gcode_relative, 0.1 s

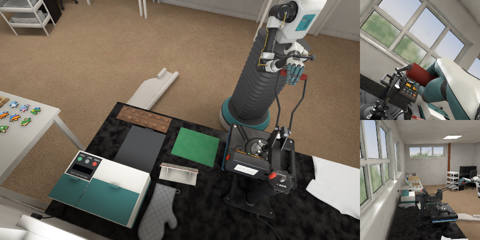R 553 -365 471, 67 -37 -65, 57 -32 76, 0, tips 16 48 120, 21 55 127, 4 44 122, -11 44 119, -27 88 110. Base. Camera 1106 -1094 1124, -54 15 -83, 20 98 4

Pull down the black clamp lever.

G91 G1 X8.8 Y-4.6 Z18.9
